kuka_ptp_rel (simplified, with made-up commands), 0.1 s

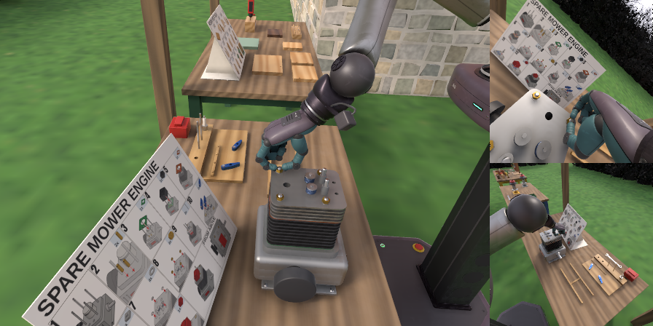R joints 12 67 59 94 70 -52 -88, 601 237 213, 0 0 -100, 100 5 0, 1, tips 18 35 106, 18 58 108, 7 44 71, -10 40 63, -21 39 57. Torso joints 785. Base. Camera 649 786 628, 4 -81 -59, -100 -6 3

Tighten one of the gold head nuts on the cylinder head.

PTP_REL {A1 -1.40, A2 0.02, A3 -0.23, A4 -0.72, A5 0.74, A6 -2.97, A7 3.57}
GRIP(0.0)
SET_thumb({thumb_x 0.1, thumb_y 1.3, thumb_z -1.0})
SET_index({index_x 0.6, index_y -1.0, index_z -0.9})
SET_middle({middle_x 0.0, middle_y 0.0, middle_z -0.9})
